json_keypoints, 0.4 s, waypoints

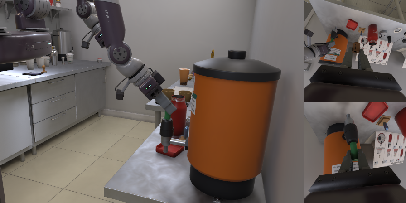R 568 -180 209, 69 5 -72, -4 100 3, 21. L 424 46 329, 61 -24 -76, 37 93 1, 21. Base. Camera 434 -897 430, 11 96 -27, 99 -10 4
{"right": {"points": [484.6, -186.0, 295.1, 568.4, -200.3, 208.0, 566.9, -159.7, 209.3]}, "left": {"points": [350.2, 74.7, 419.2, 431.1, 65.6, 328.7, 416.0, 27.3, 328.4]}, "base": [0.0, 0.0, 0.000]}

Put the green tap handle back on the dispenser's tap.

{"right": {"points": [483.6, -185.4, 298.6, 565.1, -190.0, 210.2, 564.6, -170.0, 210.9]}, "left": {"points": [351.1, 74.4, 418.9, 431.1, 63.2, 328.3, 417.6, 29.1, 328.1]}, "base": [-0.1, -0.1, 0.000]}
